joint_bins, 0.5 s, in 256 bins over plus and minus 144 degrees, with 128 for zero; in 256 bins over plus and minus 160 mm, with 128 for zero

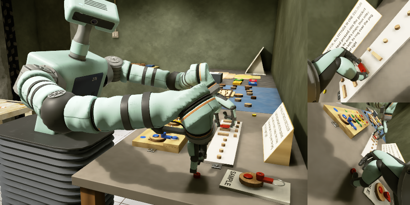R joints 89 59 -49 53 147 -107 -41, 665 -278 823, 0 0 -100, 2 100 0, 15, tips 14 20 91, 14 58 92, 5 36 62. L joints 91 39 -50 86 75 -101 85, 690 70 830, 3 2 -100, -100 8 -3, 19, tips 13 -17 104, 12 -61 106, 5 -37 59. Torso joints 91. Base. Camera 776 -846 1118, -35 91 -23, 93 37 1

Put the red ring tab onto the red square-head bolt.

128 128 128 128 128 128 128 47 128 128 128 128 128 128 128 128 128 128 128 128 128 128 129 127 13 128 128 128 128 128 128 128 128 128 128 128 128 128
